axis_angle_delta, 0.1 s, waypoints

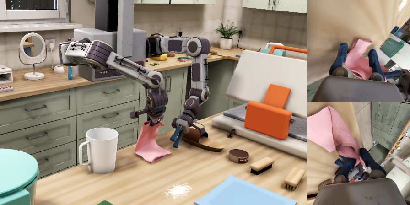R 345 -29 142, -55 36 -75, -82 -9 56, 4. L 390 66 48, 19 -71 -68, 33 -61 72, 50. Base. Camera 1371 -933 671, -71 63 -31, 65 76 6

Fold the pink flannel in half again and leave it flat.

right position: 0.7 0.4 -4.6; rotation: 0.11 -0.99 -0.01 5.1; gripper: 0.0
left position: 0.0 0.0 0.0; rotation: -0.08 -0.18 -0.98 0.4
base: 0.0 0.0 0.0
